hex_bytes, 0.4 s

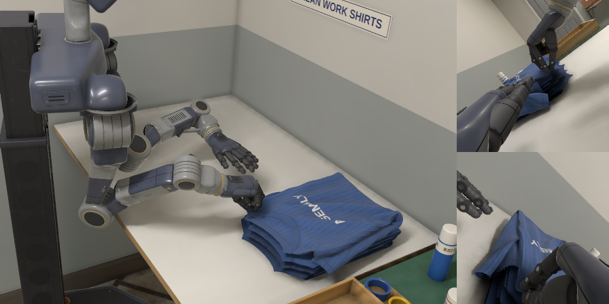R 116 819 1218, 38 91 14, 85 -41 32, 0, tips 14 40 125, 24 51 126, 7 53 125, -9 40 61, -21 40 55. L 61 848 1413, 29 88 -37, -54 47 70, 29, tips 56 -104 75, 27 -141 100, 4 -154 102, -18 -145 97, -40 -123 85. Base. Camera 1692, 3 47 88, 100 -7 0

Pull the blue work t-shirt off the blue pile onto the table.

7F783378783E803802FEE7FD7EB81680580D8058008008007FB80C7E17F88027E3800800800800800800B36800800800800800800800800800800800800800800800800800800
